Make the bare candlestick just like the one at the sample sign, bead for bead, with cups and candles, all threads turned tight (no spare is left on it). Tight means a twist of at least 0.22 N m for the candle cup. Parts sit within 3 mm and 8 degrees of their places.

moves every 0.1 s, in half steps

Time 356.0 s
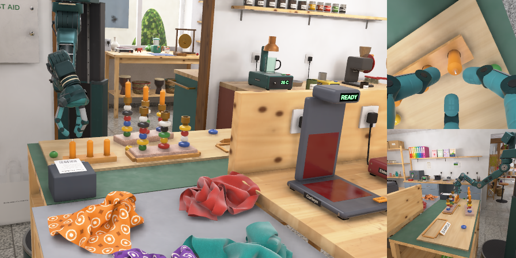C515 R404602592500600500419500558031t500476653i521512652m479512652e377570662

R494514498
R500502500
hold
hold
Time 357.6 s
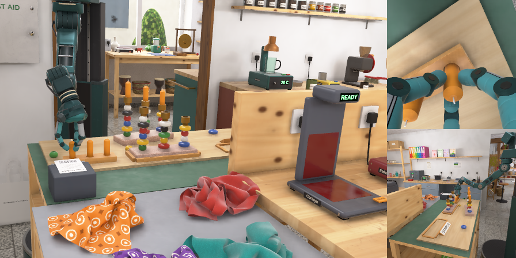C515 R404614591500600500419500558018t500485653i515509653m484509653e376574664

Rt500512494i487493492m515492492
Rt500509496i489494494m512493494
Rt500509496
R500496500
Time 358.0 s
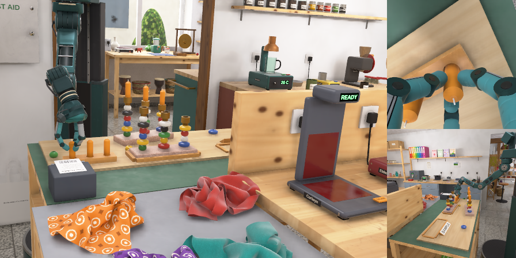C515 R404614591500600500419500558016t500486652i515509652m485509652e376574664

R500492500
R500472500
R502444501500498500500
R517422504500496500500
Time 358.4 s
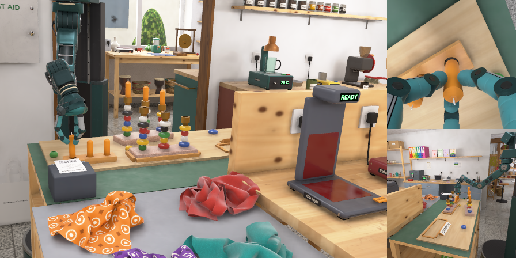C515 R404606591500600500418500558016t500486652i515509652m485509652e377572663

R538412510501492498500
R559418516501488498500
R575428519500486500500
R586440520502486501500
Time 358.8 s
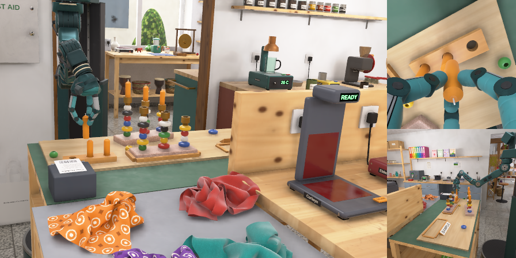C515 R417590595500600500414500551016t500486652i515509652m485509652e383566659

R592448522502486501500
R594452524500484500500
R595454525500482500500
R595456525501484498500
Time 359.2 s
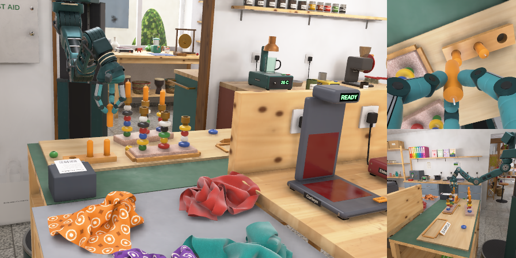C515 R437580600499600500408499540016t500486652i515509652m485509652e395557658

R596458528501484498500
R596458528498484499500
R594460529498484499500
R595462532500484500500
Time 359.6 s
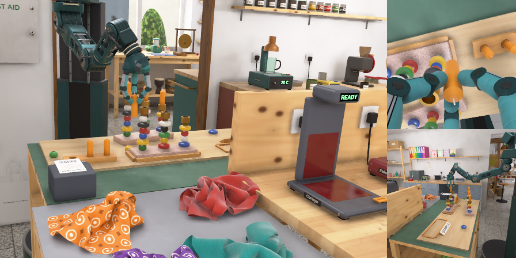C515 R457572606500600500404500529016t500486652i515509652m485509652e407547659

R595462535500482500500
R594466539498482499500
R592470545500482497500t500510495i487494493m513492493
R590478554500484497500t500509496i489495494m512493494
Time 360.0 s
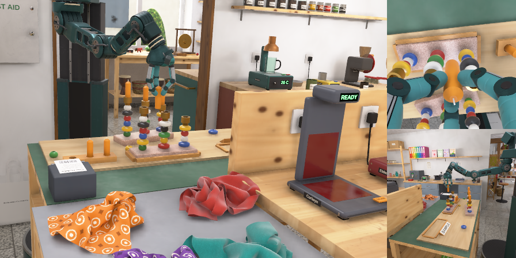C515 R477565615500600500401500516016t500486652i515509652m485509652e418534662

R587484561498484499500t500509495i488494493m513492493
R579496571500482500500t500509496i489495494m512493494
R573506576501482498500i489495495
R564524574501484498500i489495495
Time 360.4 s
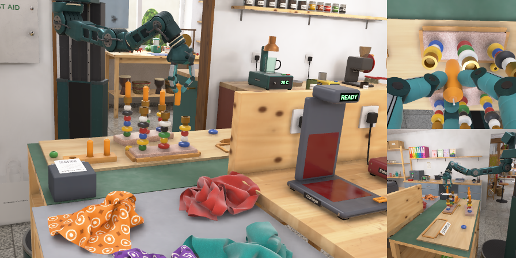C515 R492565628500600500400500506016t500486652i515509652m485509652e427528670

R554540566500486500500
R535546546500490500500
R518544522498494499500
R505530504i488494494m513492493
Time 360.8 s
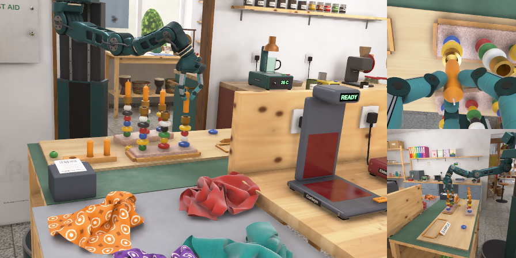C515 R500574638500600500400500498016t500486652i515509652m485509652e431531675

Ri488494494
R498500499501500498500i488494494
Ri488494494
R499500502i488495494
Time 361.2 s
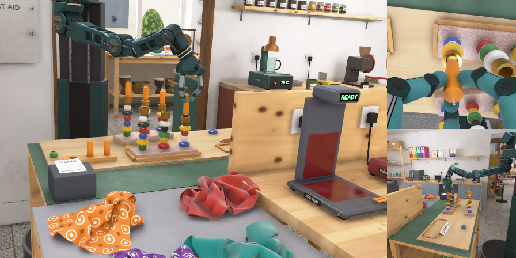C515 R500575638500600500400500498016t500486652i515509652m485509652e431533676

R499502502i488495494
R499506502i488495494
R500510503i488495494
R500514503i488495494
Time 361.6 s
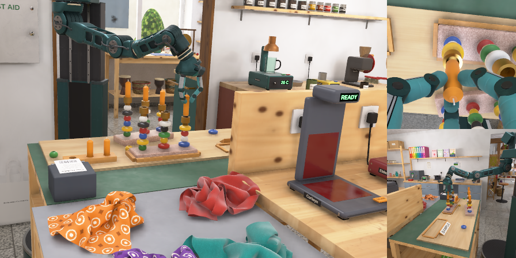C515 R500576638500600500400500498016t500486652i515509652m485509652e431534676

R500520500i488495494
R500526500i488495494
R500524500i488495494
R500518500i488495494
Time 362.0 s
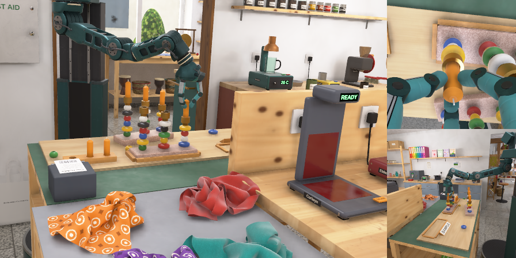C515 R500581638500600500400500498016t500486652i515509652m485509652e430536676

Ri488495494
Ri488495494
R500500500i488495494
Ri488495494
Ri488495495m512493494
Rt500504498i494498497m506497497
Rt500499500i501500500m500500501
Rm499500500
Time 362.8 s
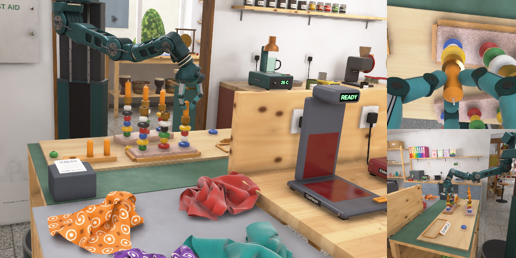C515 R500582638500600500400500498018t500485653i516509652m484509653e430536676

Rt500499500i501501500m499501500
Rt500498500i502501500m498501499
Rt500497500i503502500m497502500
Rt500492500i506503500m495503500
Ri504502500m497502500
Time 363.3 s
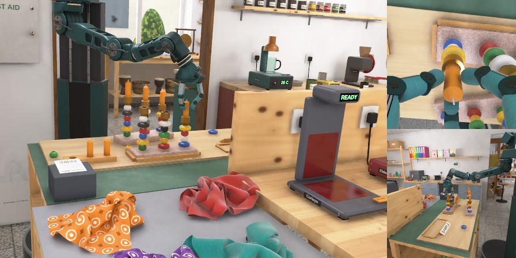C515 R500582638500600500400500498025t500481653i519511652m481511653e430536676

Ri502501500
hold
hold
R500466500
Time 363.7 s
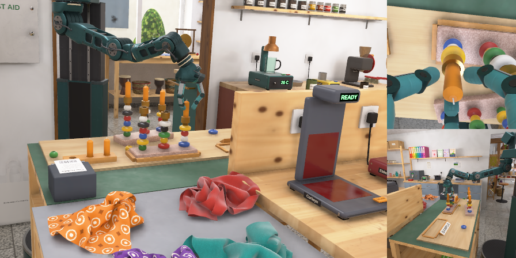C515 R500582638500600500400500498033t500475653i522512652m479512653e430536676

R494434498500504500500
R468426485500508500500
R436444472500512500500
R413472459502516501500
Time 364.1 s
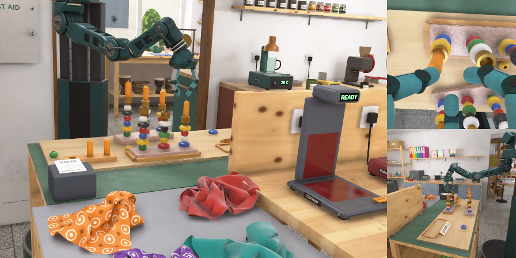C515 R494569635501600500400501503033t500475653i522512652m479512653e428537674

R402498453502518501500
R399514450500518503500
R398518452500518503500
R399518453502518501500
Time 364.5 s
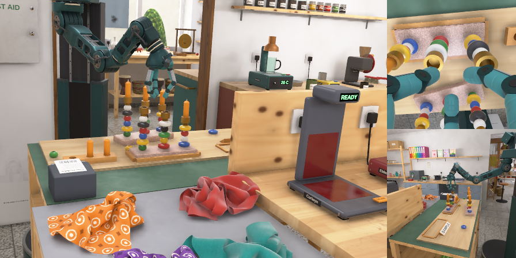C515 R471571624500600500402500517033t500475653i522512652m479512653e418548668

R399520453502518501500
R401518451500518500500
R401518451499516502500
R401520451500516503500
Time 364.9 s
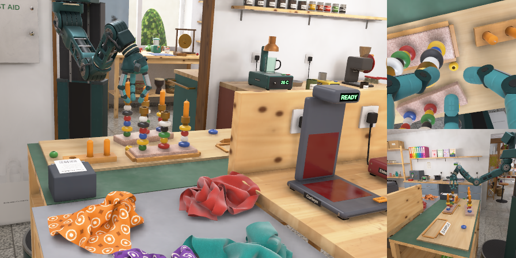C515 R450574614500600500404500529033t500475653i522512652m479512653e406556664

R402524453502518501500
R404530454500518500500
R405538455500516500500
R411550457500516500500
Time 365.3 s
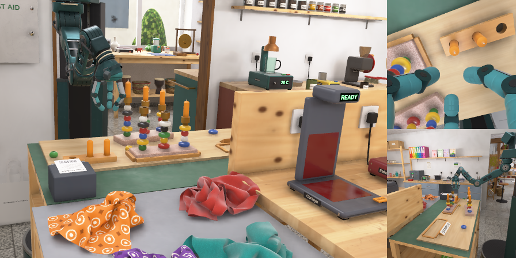C515 R430581604501600500409501541033t500475653i522512652m479512653e393562660

R422564460499516502500
R440580470500512503500
R456588478499508502500
R476580488500506500500
